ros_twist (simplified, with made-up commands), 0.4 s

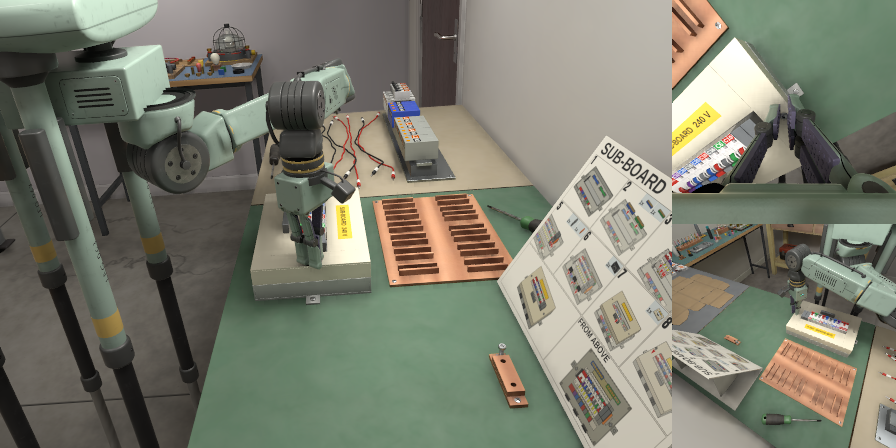R 472 -141 81, 0 0 -100, -60 -80 0, 9. Base. Camera 521 -891 527, -1 88 -47, 100 -2 -6

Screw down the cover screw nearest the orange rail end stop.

twist: {linear: {x: -0.009, y: -0.005, z: 0.000}, angular: {x: 0.01, y: 0.02, z: -1.68}}
gripper: {position: 0.000}
cmd_vel: {linear: {x: 0.000, y: 0.000}, angular: {z: 0.000}}
